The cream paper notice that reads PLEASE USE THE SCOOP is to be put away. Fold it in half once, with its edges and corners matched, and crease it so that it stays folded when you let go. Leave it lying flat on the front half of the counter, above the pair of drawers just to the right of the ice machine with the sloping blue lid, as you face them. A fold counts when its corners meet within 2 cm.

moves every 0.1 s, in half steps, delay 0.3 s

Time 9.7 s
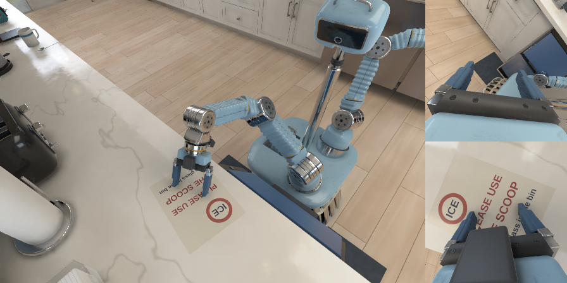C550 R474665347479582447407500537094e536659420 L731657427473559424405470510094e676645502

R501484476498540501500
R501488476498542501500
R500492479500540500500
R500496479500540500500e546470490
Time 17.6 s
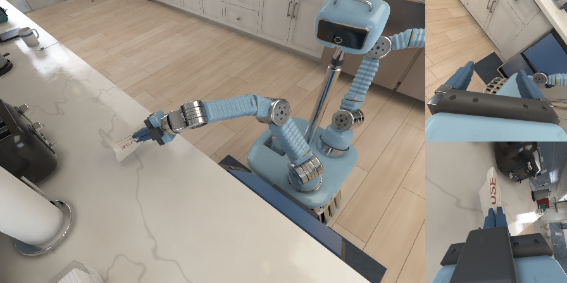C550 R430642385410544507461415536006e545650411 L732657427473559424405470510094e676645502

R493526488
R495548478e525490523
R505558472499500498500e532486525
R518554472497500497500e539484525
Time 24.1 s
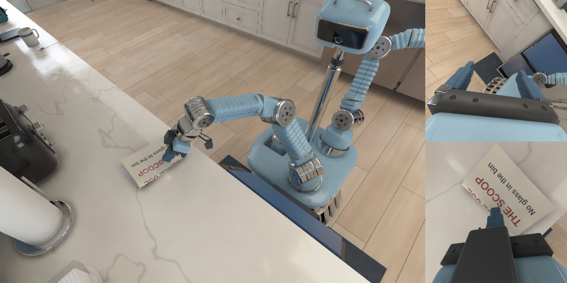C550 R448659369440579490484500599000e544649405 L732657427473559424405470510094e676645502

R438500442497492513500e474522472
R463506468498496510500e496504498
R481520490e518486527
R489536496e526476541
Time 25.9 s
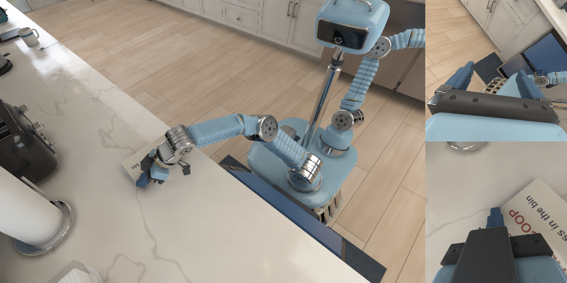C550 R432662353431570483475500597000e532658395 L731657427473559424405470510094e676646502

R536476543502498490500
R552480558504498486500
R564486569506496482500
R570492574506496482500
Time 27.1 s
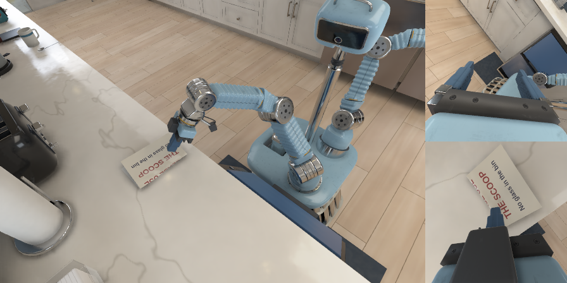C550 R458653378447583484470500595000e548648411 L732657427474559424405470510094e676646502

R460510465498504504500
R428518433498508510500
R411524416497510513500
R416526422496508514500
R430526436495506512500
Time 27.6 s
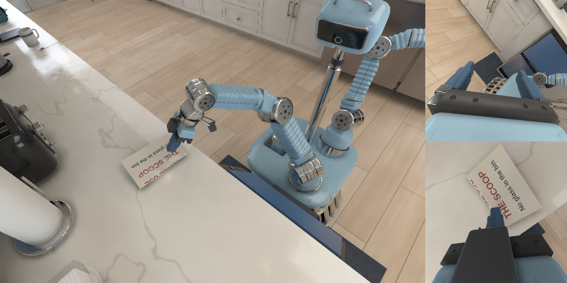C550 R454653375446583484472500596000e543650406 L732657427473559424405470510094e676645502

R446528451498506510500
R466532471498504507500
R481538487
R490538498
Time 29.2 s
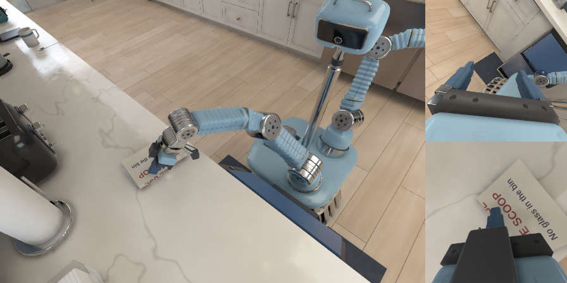C550 R443663364443582488480500598000e537654400 L732657427473559424405470510094e676646502

R493504498
R494488500
R502472509500502497500
R530472535500506497500
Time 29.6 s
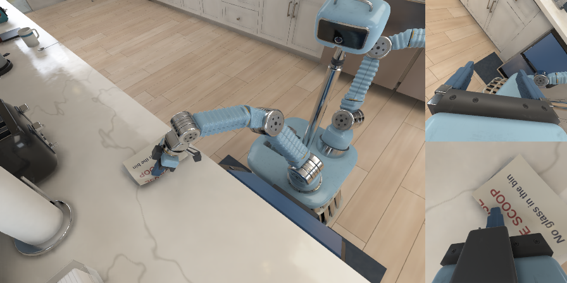C550 R443666364443581488480500598000e538653401 L732657427473559424405470510094e676645502

R556486557500510494500e577456561
R552502553502508493500e576460562
R531514531502506496500e556474547
R512530511
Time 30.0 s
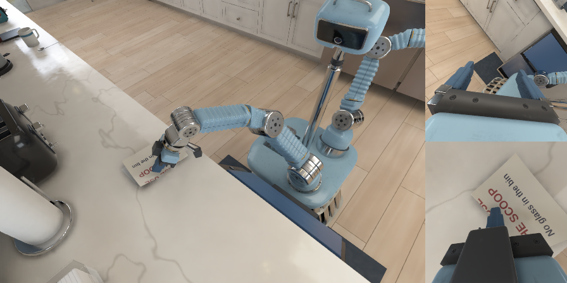C550 R447662368444582490482500598000e544650404 L731657427474559424405470510094e676646502

R503538503
R497530500500500497500
hold
R493504498
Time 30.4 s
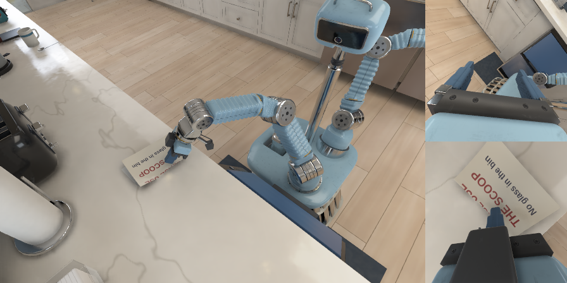C550 R454665374445583493486500599000e550647410 L732657427474559424405470510094e676645502

R494490500
R494468500500498497500
R498446504500494500500
R507442515500482500500
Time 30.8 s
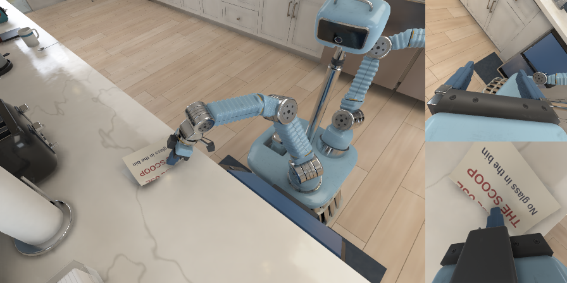C550 R454666374446584493486500599000e550647409 L732657427473559424405470510094e676645502

R516448523500472500500
R511468519500476500500
hold
R496502498
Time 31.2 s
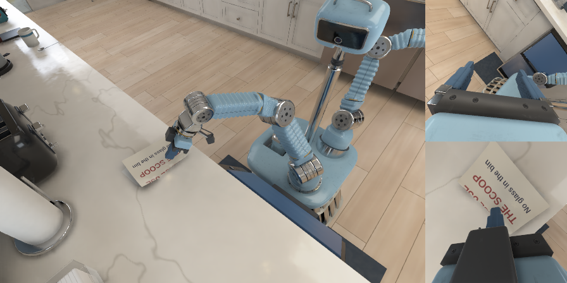C550 R456656376447584488478500598000e548648410 L732657427473559424405470510094e676645502

hold
hold
R505508469498504507500
R516516442497510513500
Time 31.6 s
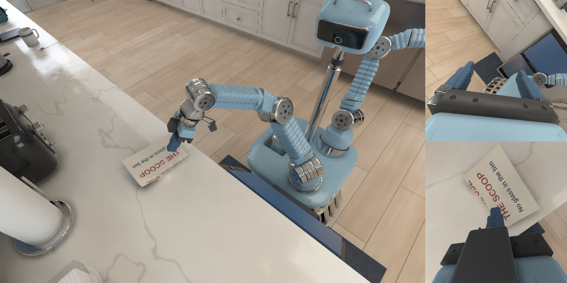C550 R458653378448584484470500595000e547648411 L732657427473559424405470510094e676645502

R525520424496512517500
R524522423496512517500
R522522424496510517500
R522520429496510517500
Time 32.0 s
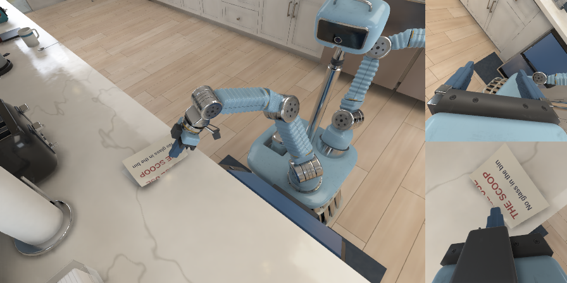C550 R462655367439578486477499597000e555644410 L732657427474559424405470510094e676645502

R514514454
R503506482498502504500
R495504497
hold
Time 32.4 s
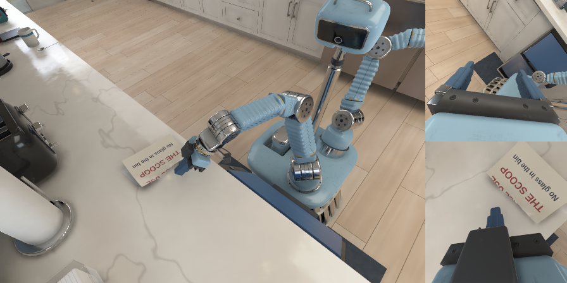C550 R466658356432572488482499598000e563641406 L732657426474559424405470510094e676645502

hold
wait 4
R489492533500486500512
R481480568498470501523e494522607
R474476590498462501500e482536625
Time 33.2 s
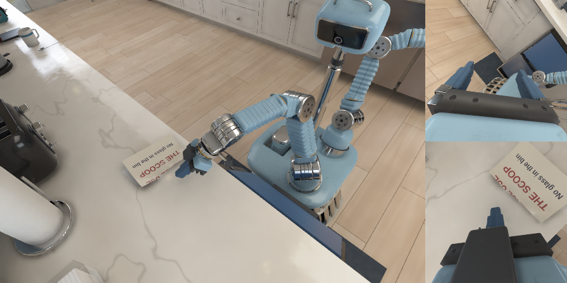C550 R466658356431572488482500598000e563641406 L732657427473559424405470510094e676645502

R469484584498460501521
R462492576500462500500
R455500574500464500509
R450506571500466500500
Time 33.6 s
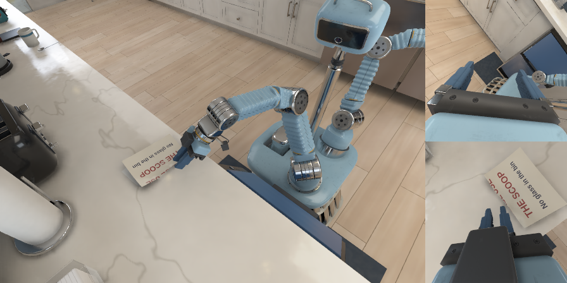C550 R463654369434571474463500593030e558647423 L732657427473559424405470510094e676645502

R446510569500468500508
R443516569500470500500
R444520560500474500500
R461516541500482500500
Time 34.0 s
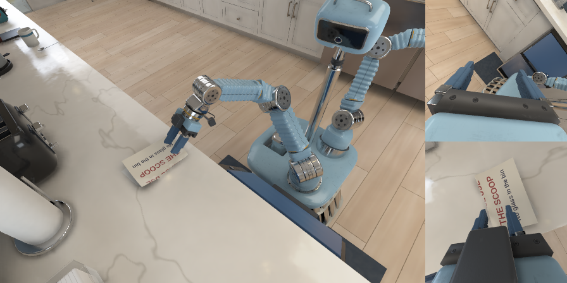C550 R455653384443571458441500581049e545657432 L732657427473559424405470510094e676645502

hold
R497502500
hold
hold
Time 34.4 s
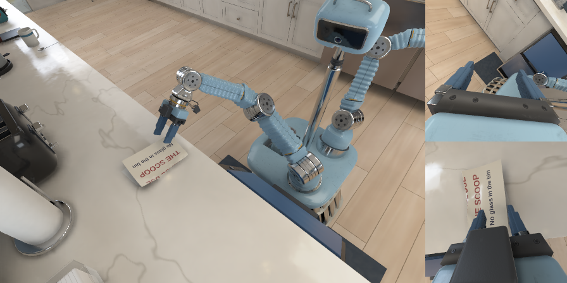C550 R446656395451571449429500570050e535664431 L731657427473559424405470510094e676645502

hold
hold
R499502496
hold
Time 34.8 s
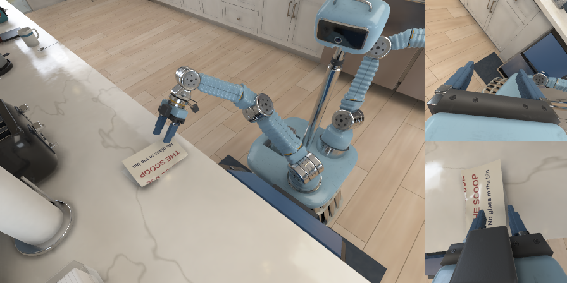C550 R446656395450571450429500570050e536664431 L732657427473559424405470510094e676645502

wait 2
R489512512499502498496
R481522521497504497500
R481528518
R491526505
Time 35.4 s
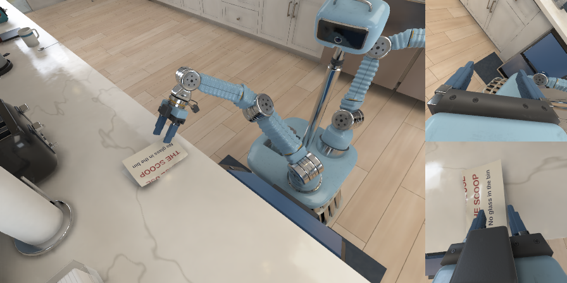C550 R446656395450571450429500570050e536664431 L732657427474559424405470510094e676645502

R497524500
R500524500
R499522498
R499520498
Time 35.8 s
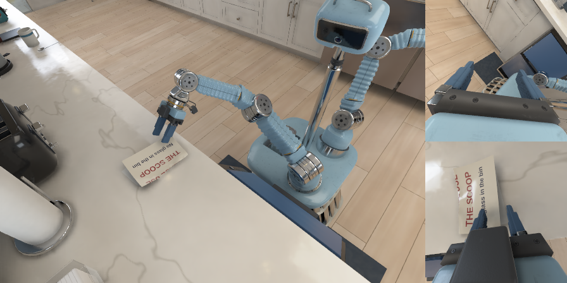C550 R444661398450571450430502571046e535666435 L732657427473559424405470510094e676645502

R497520500
R499518498
R499512498
hold
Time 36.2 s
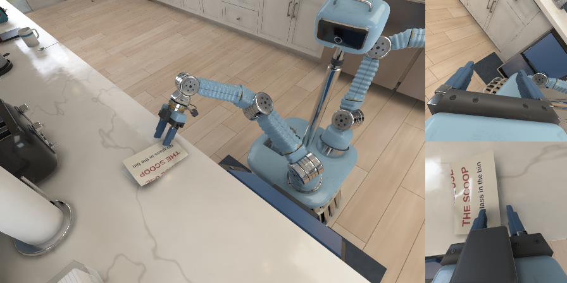C550 R444665398450571450430502572046e537667438 L732657427474559424405470510094e676645502

hold
hold
hold
hold
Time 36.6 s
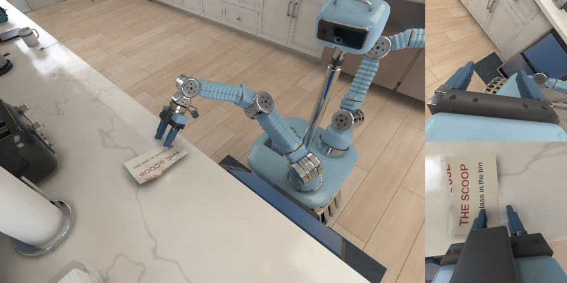C550 R444666398450571450430501572046e537667439 L732657427473559424405470510094e676645502

R521506475
R544506450
R553506439
R550508445
R541506455
R532506463
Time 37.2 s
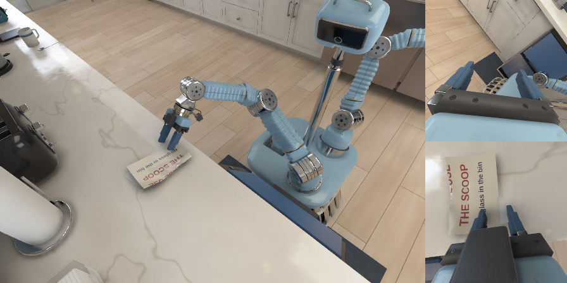C550 R451666391450570450430501572046e543664441 L732657427474559424405470510094e676646502

R521506472
R511506483
R505506491
hold
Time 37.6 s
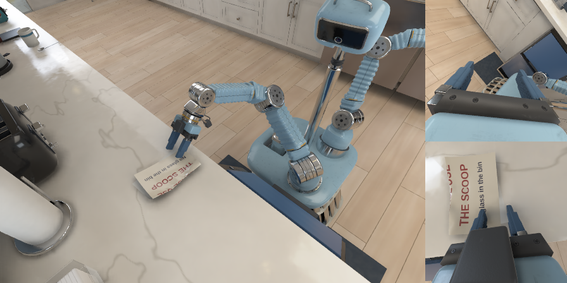C550 R458666384450571450430501572046e548661442 L732657427474559424405470510094e676646502

hold
hold
R497506497499500498497
R497506497499500498509
hold
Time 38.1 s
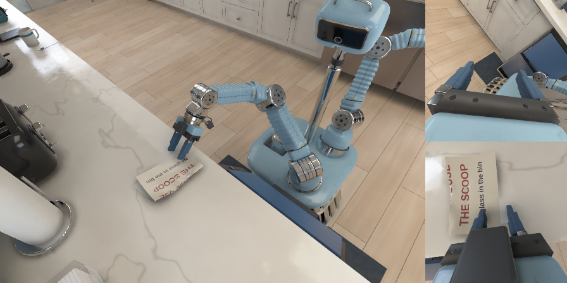C550 R459666383450571450430501572046e549661442 L732657427473559424405470510094e676645502

hold
R496508498502500499497
hold
hold
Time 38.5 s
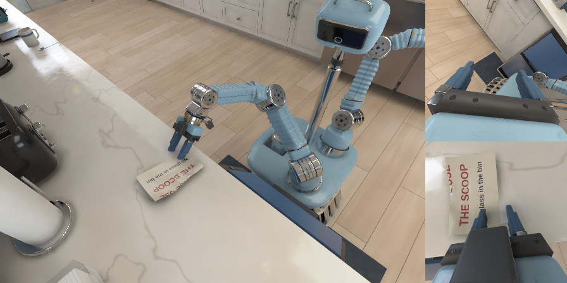C550 R459666383450570450430501572045e549661442 L732657427473559424405470510094e676645502

R496506498
hold
R496506501499500498497
R494506502
R494506502499500498497
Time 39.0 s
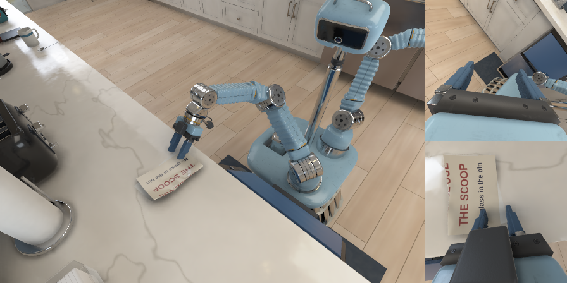C550 R458666383450571450430501572042e549661442 L732657427473559424405470510094e676646502

R493506501
R493506501500500497497
R493508504
R493508504
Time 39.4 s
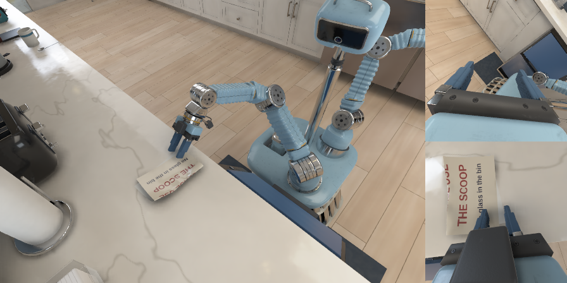C550 R458666383450570449430502572036e548661442 L732657427473559424405470510094e676645502

hold
hold
hold
R496500498503500500504
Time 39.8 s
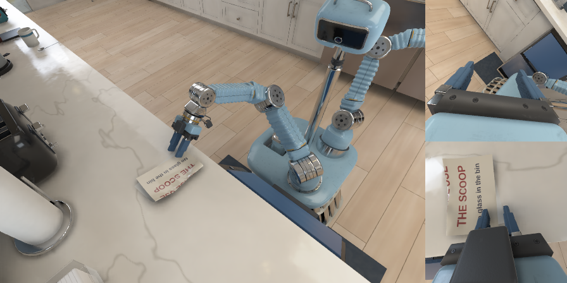C550 R457666384450571449430502571033e548661442 L732657427473559424405470510094e676645502

R498496494503500500507
R498494491501500502500
R499494493501500502504
R500498494503500503500
R502502496503500503503e521500519
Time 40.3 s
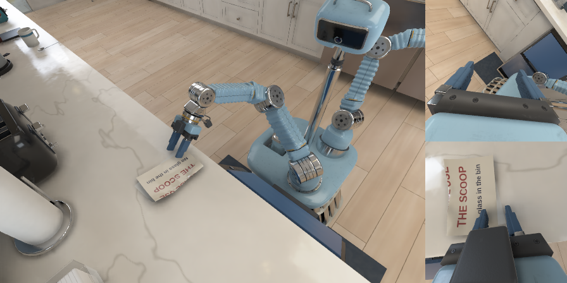C550 R457665383450571450430501571040e548661441 L732657427473559424405470510094e676646502

R502504496e520500520
R499506496501500502500e520500517
R499510496e520500517
R499512498
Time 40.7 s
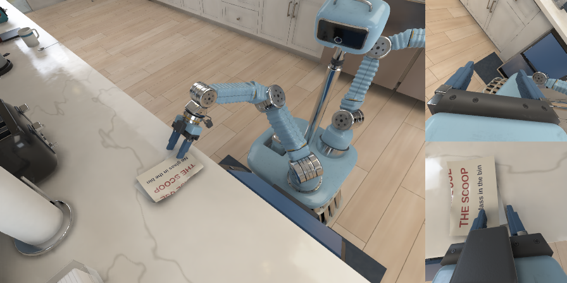C550 R458664383449571451430499571047e548660441 L732657427473559424405470510094e676645502

R499512498
R497510500
hold
R497508497
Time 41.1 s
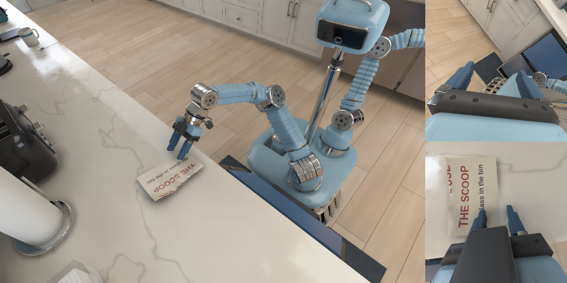C550 R458665382448571452430498572047e549661442 L732657427473559424405470510094e676646502

R497508497
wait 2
R496508498
R496508498502500499497
R494508500
hold
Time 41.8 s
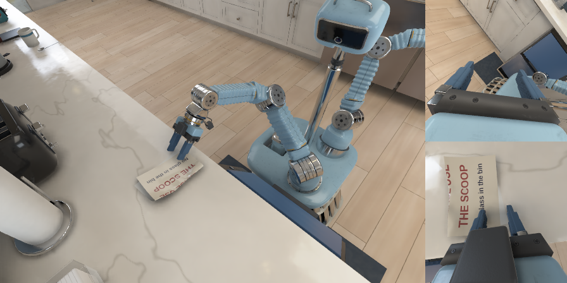C550 R458666383448570451430498572047e549661442 L732657427473559424405470510094e676646502

R494506502
R494506502503500500495
hold
R493508501501500502496
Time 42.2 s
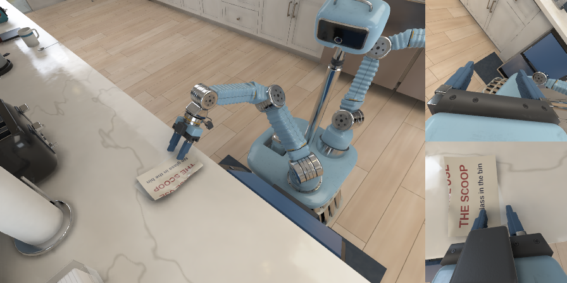C550 R458666383449571451430499572044e548661442 L732657427473559424405470510094e676646502

hold
R493508504
hold
hold
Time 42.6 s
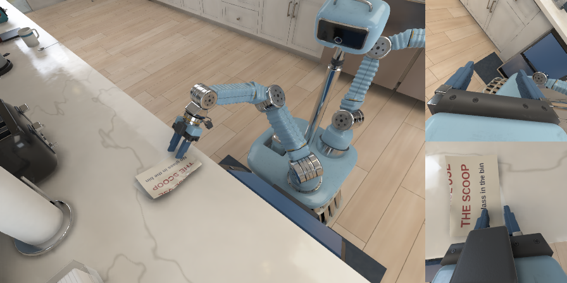C550 R457666383448570451430498572035e548661442 L732657427473559424405470510094e676646502

hold
R491508502502500499510
R490506506502500499514
R491506505
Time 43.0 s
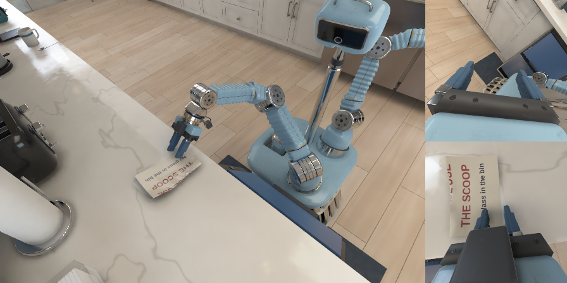C550 R457666384448570451430498572035e548661442 L732657427473559424405470510094e676646502

R493508504
hold
hold
hold
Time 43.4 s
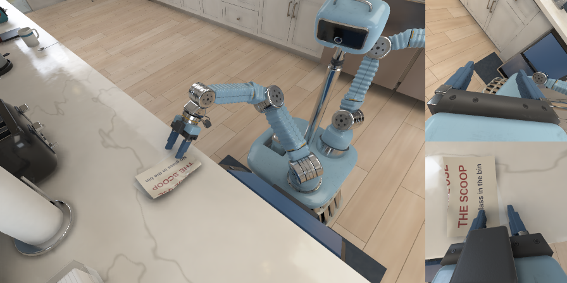C550 R456666385448571451430498571049e547662442 L732657427473559424405470510094e676646502

R496510501500500497500
R496510501498500494500
R494512500496502495500
hold
R496510498502500499496
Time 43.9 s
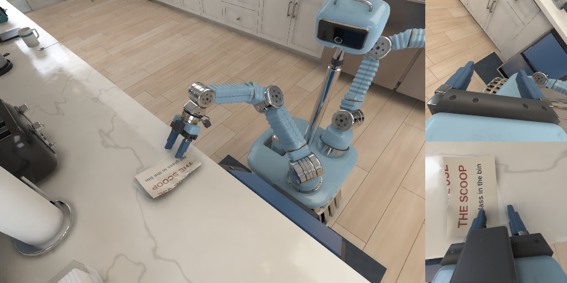C550 R456666385449571451430499571050e546662442 L732657427473559424405470510094e676646502

R496510501
R494510500
R493510501
R493510501502500499494
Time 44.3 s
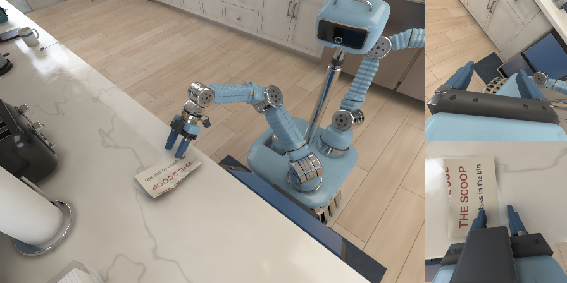C550 R456666385450570450430502572046e546662442 L732657427473559424405470510094e676646502

hold
R493510501
hold
R493510501500500500497
